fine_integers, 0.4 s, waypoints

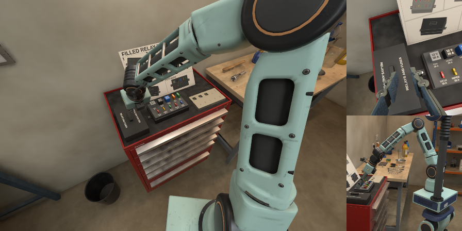R 451 362 120, 42 28 -87, 56 -83 0, 32. Camera -3 142 609, 65 6 -76, 9 -100 0
45106,36225,12027,-27706,-8515,-7433,3164

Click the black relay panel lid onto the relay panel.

43030,39737,10271,-27685,-8519,-7400,3164
